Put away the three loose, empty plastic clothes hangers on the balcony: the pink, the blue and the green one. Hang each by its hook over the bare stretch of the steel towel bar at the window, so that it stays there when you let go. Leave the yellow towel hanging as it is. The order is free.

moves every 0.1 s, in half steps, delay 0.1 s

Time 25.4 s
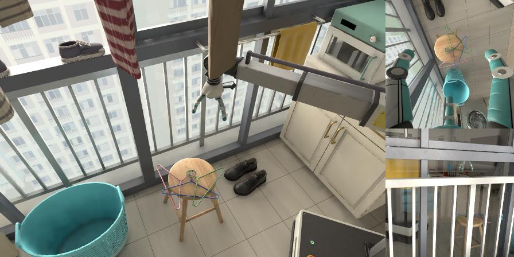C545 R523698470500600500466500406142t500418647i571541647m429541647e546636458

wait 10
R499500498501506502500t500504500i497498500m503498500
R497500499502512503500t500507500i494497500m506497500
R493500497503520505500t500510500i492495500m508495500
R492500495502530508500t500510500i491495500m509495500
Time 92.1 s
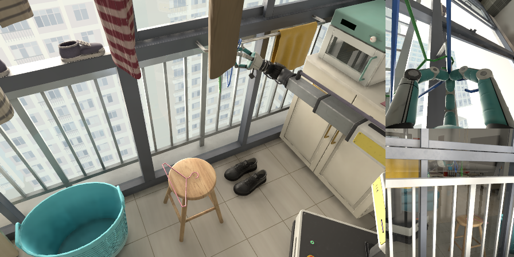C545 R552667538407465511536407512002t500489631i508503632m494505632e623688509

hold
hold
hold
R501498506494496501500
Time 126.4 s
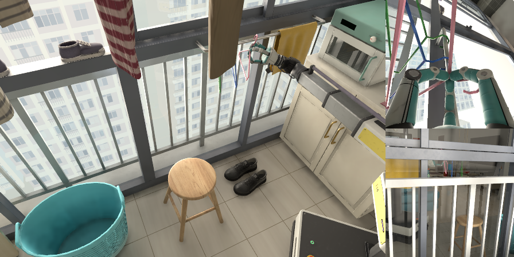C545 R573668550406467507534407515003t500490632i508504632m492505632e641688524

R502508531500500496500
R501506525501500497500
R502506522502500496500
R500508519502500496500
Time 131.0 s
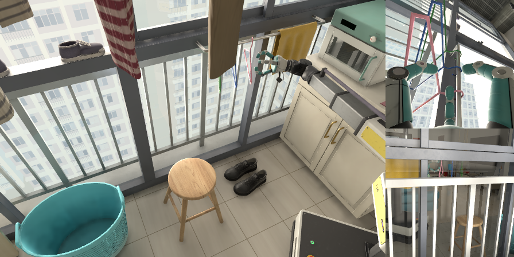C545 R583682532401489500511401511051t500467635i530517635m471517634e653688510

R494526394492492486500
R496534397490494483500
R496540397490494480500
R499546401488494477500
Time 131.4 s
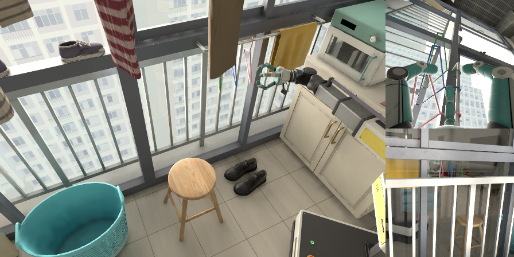C545 R582689510400501496498402518051t500466635i530517635m471517634e654688491

R502552406486494473500
R505556415485496472500
R507556426487496471500
R507544446491498477500
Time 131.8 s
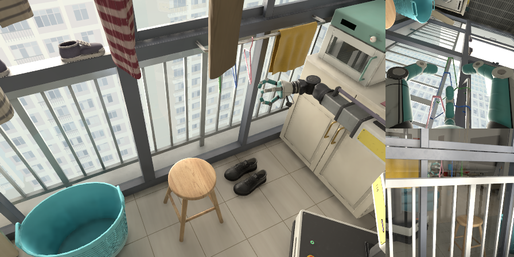C545 R583700493402520492479406527051t500466635i530517635m471517634e654688476

R505530466492500484500
R502516485
hold
hold
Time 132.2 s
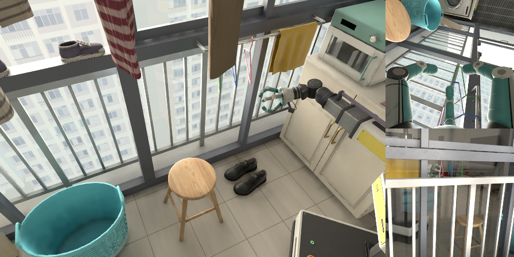C545 R584703490403525492474408530051t500466635i530517635m471517634e655688472

hold
hold
hold
hold
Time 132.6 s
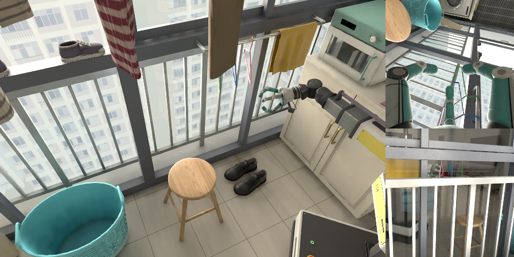C545 R584703490403525492474408529051t500466635i530517635m471517634e655688472

hold
hold
hold
hold
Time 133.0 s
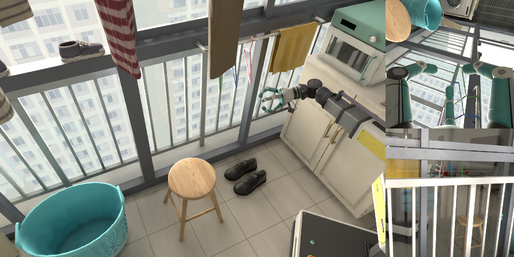C545 R584703490403525492474408529051t500466635i530517635m471517634e655688472

done
